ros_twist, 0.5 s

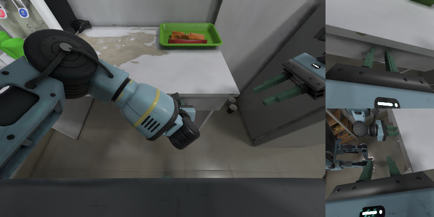R 447 -291 234, -9 74 -66, 99 -1 -15, 40. L 539 -60 71, 88 0 -47, 0 -100 0, 30. Base. Head 0 57. Camera 234 0 495, 54 0 -84, 0 -100 0

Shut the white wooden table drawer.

right_twist: {linear: {x: 0.000, y: 0.000, z: 0.000}, angular: {x: 0.00, y: 0.00, z: 0.00}}
right_gripper: {position: 0.040}
left_twist: {linear: {x: 0.010, y: 0.000, z: -0.002}, angular: {x: 0.00, y: -0.01, z: 0.00}}
left_gripper: {position: 0.030}
cmd_vel: {linear: {x: 0.000, y: 0.000}, angular: {z: 0.000}}
head: {pan: 0.00, tilt: 0.00}
